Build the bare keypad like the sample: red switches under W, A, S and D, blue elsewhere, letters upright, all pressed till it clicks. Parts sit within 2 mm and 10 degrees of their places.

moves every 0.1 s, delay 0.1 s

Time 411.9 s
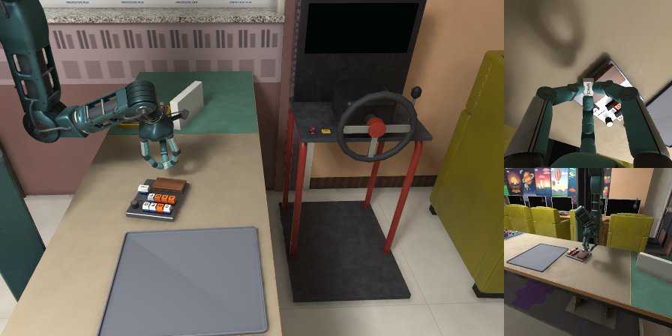C535 R441649477509600499518497402014t500485652i514508652m488507652e376610462

R471501563501472503500i495495497
R470501562501472504500i495495497m504497498
R469500562501474504500i495495497
R468501562500476504500i496496497m504497498
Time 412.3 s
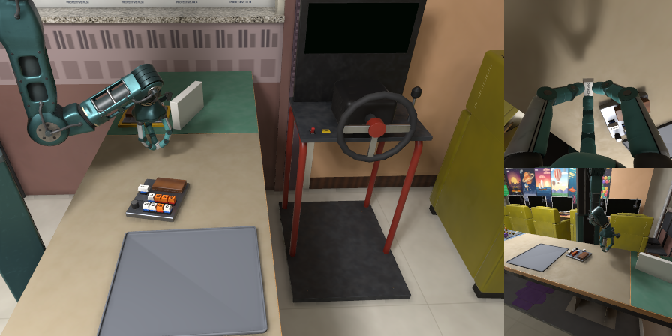C535 R429649502505600501554498416014t500485652i514508652m488507652e378610459

R468501562500478503500i496496497m504497498
R468500563500480502500i496496497m504497498
R468500563500483502500i496495498m503497498
R469500564500485502500i496495498
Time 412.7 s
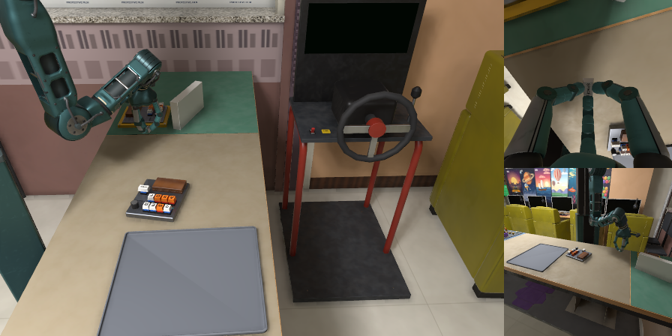C535 R416649527502600500576499435014t500485652i514508652m488507652e388610465

R471501563500487502500i496495498
R473501561501489502500i495495497
R479502551501492501500i495495497
R484502540501495501500i496495497
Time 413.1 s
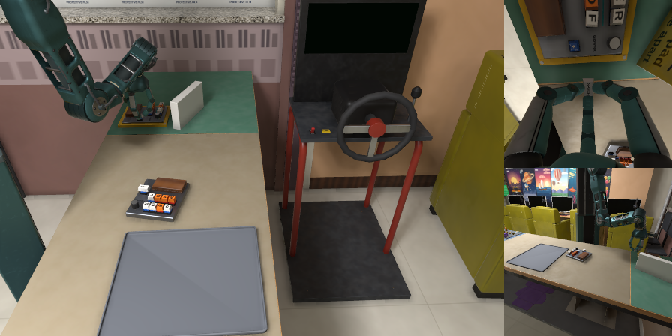C535 R405650552500600499586500450014t500485652i514508652m488507652e394607482

R489504529501497500500i496495497
R492505522501498500500i496495497
R496507513i496495498
R499508505501499501500i496495498
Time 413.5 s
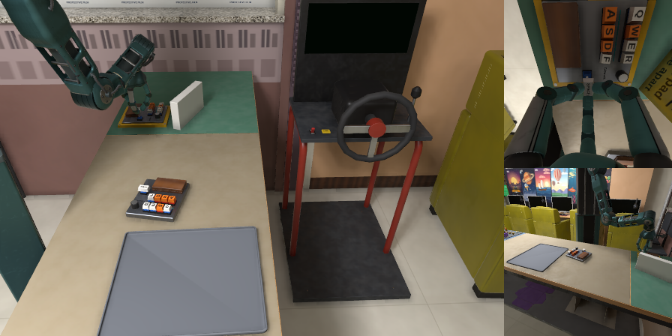C535 R401651563500600499589499454014t500485652i514508651m488507652e395604492

R500506501i496495498
R500503500t500504498i496495497
R500502500i496495497
Ri496495497
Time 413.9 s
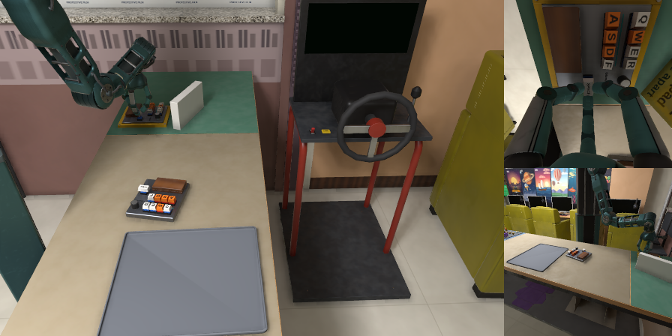C535 R401654564500600500589500454014t500485652i514508652m488507652e396603493

Ri496495498
Ri496495498
Ri496495498
Ri496495498
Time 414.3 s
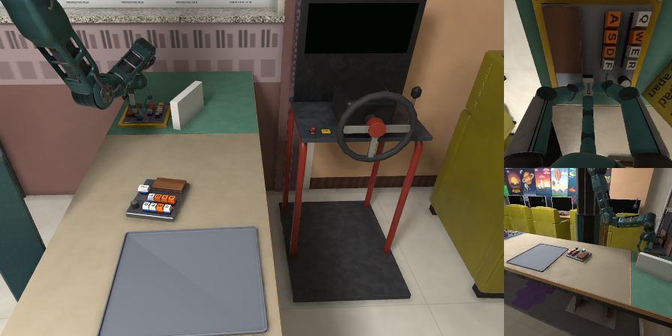C535 R401654564500600500589500454014t500485652i514508652m488507652e396603493

Ri496495498
Ri496495497
R500501500i496495497m503498498
R500504500i496495497
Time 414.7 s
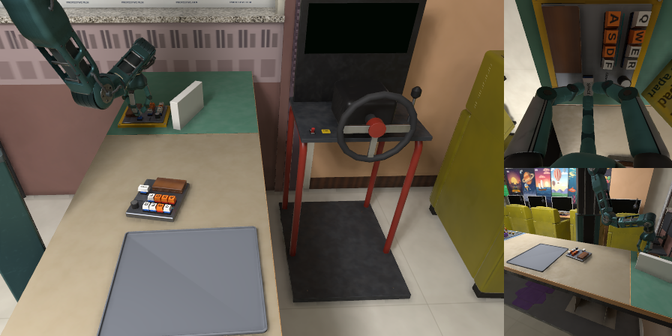C535 R401654563500600500589500454014t500485652i514508652m488507652e396603493

R499507500500501499500i496495498
R499507500i496495498
R499506500i496495498
R500504500i496495498
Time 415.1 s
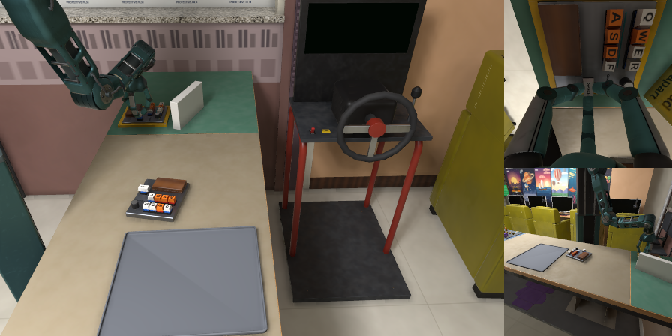C535 R400656564501600500588500453014t500485652i514508652m488507652e395604493

R500504500i496495498
Ri495495497
Ri495495497m503498499
Ri496495497
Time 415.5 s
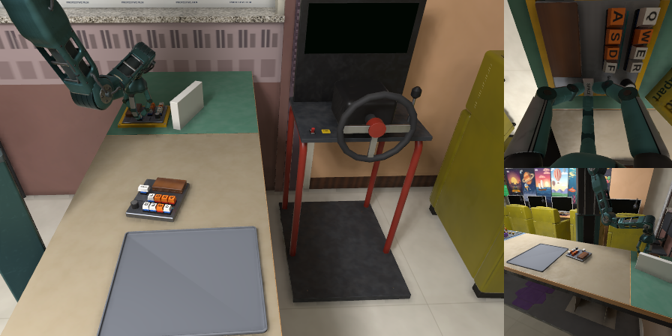C535 R400657564501600500588500453014t500485652i514508652m488507652e395604493

Ri496495498m503497499
Rt500503499i497496498m502498499
Rt500501500i499499500m501499500
Rt500499500i501500500m499500500
Rt500499500m499501500
Rt500498500i502501500m498501500
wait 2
Rm498501500
R500499500t500499500m498501500
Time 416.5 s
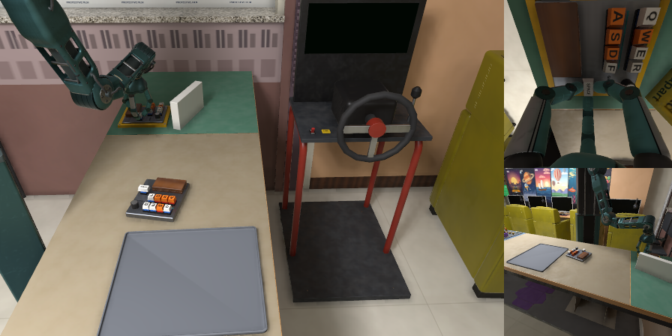C535 R400658564501600500588500453019t500482652i517510652m485508653e395604493

R500496500m498501500
R500492500t500499500
R500491500t500499500
R500492500
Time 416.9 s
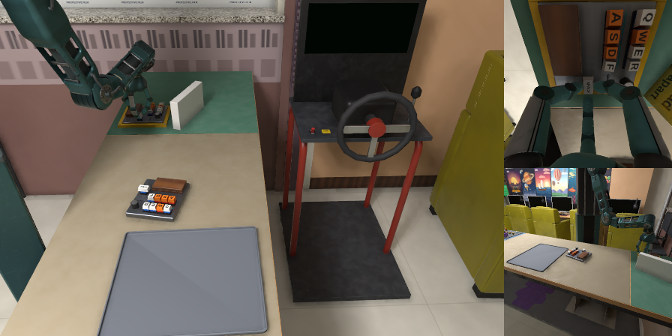C535 R400656564501600500588500453022t500481652i517510652m483510653e395604493

hold
hold
hold
R500500502t500502500i498499500m503498500
R501500505t500504500i496498500m505497500
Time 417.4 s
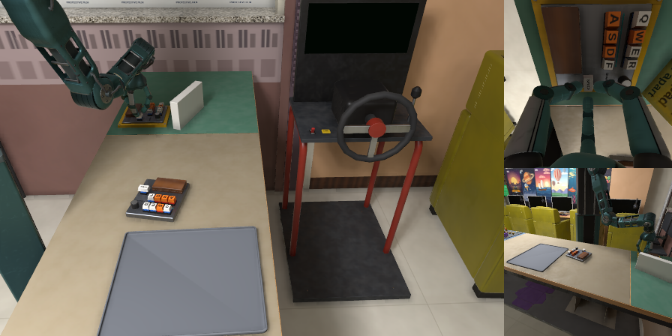C535 R400654564501600500588500453022t500481652i517510652m483510653e395604493

Rt500504500
R500501502t500504500i496498500m505497500
Rt500504500i496498500m505497500
Rt500504500i496498500m505497500
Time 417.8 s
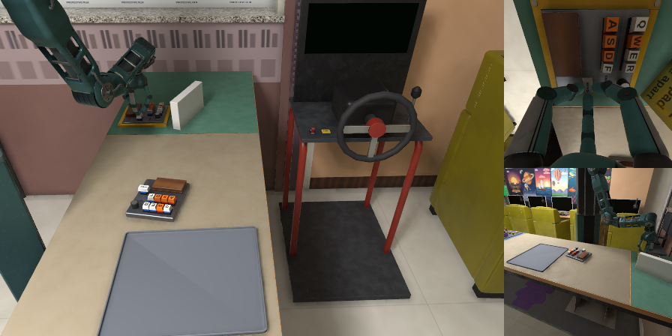C535 R401654565501600500588500453013t500485652i513508652m488507653e396603494

R500501500t500504500i496497500m505497499
R500502500t500504500i496497500m505497499
R500504500t500504500i496497500m504498500
R500506500t500505500i495497500
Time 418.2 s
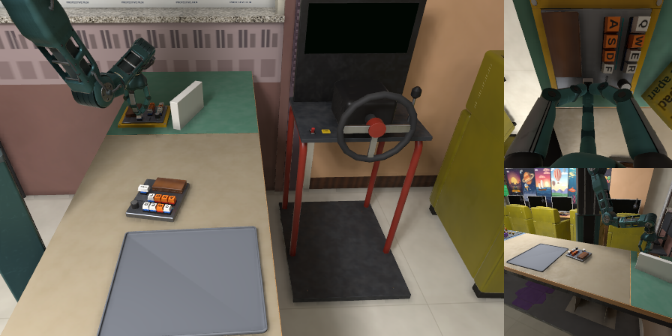C535 R401655565501600500588500453002t500490652i509505653m493504653e396603494

R500509500t500505500
R500513500t500503498i495497497m505497497
Rt500505497i493496496m507496496
R500513500t500516491i480488486m520488486
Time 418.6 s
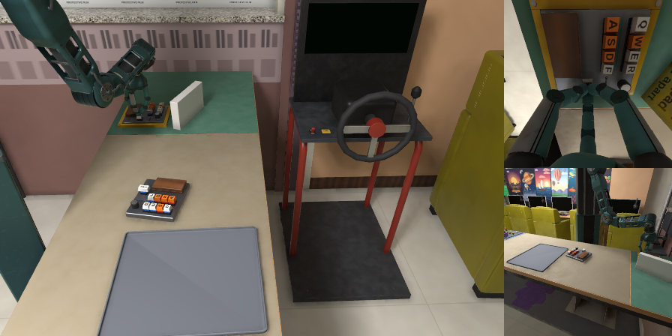C535 R401655565501600501588500453000t500492653i507504654m494504653e396603494

Rt500526483i468481473m532482473
R499511499t500531478i463478464m537479464
R500504499t500530478
R500497499
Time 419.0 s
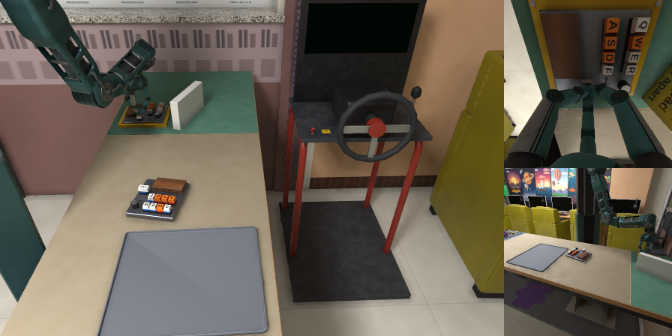C535 R401655565501600501588500453000t500494652i505503652m495503652e396603494

R500492499
R499489499
hold
R500497499
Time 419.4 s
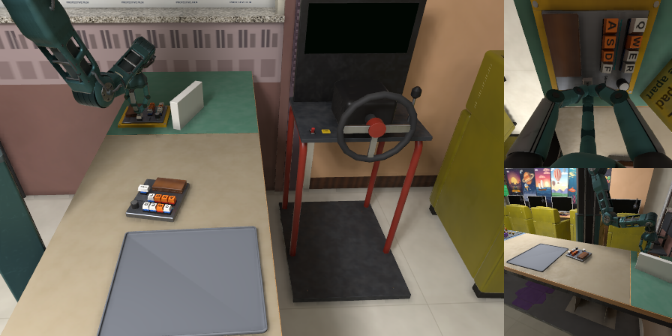C535 R401653565501600500588500453000t500494652i505503652m495503652e396603494

hold
hold
hold
Rt500527480i467481468m534480468
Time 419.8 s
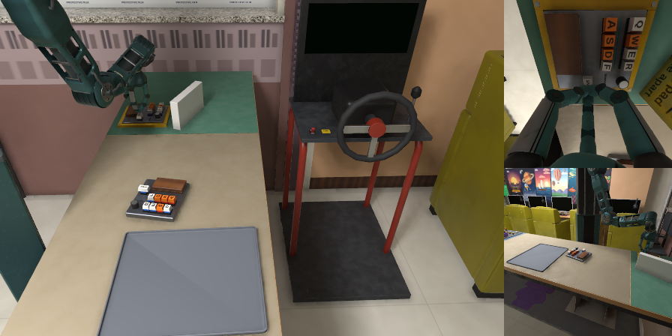C535 R401652565501600500588500453000t500494652i505503652m495503652e396603494

R504500500t500523483i470483473m530483473
R511500501t500508492i487492487m514492487
R519501502t500489499i507504498m493504498
R526502502t500483501i515509501m484509501
